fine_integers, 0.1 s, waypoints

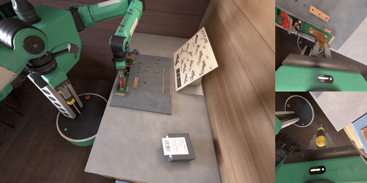R 375 -256 335, 0 1 -100, 94 -35 -1, 28. L 452 67 141, 0 0 -100, 44 -90 0, 16. Base. Camera 694 -435 716, -15 57 -81, 95 31 4
37548,-25615,33469,-25684,-17861,-54,2845,45237,6672,14083,30590,7134,25,1574,0,0,0

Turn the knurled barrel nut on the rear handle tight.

37551,-25654,33495,-25683,-17860,-61,20,45229,6671,14164,30471,7665,18,0,-7,-3,-5
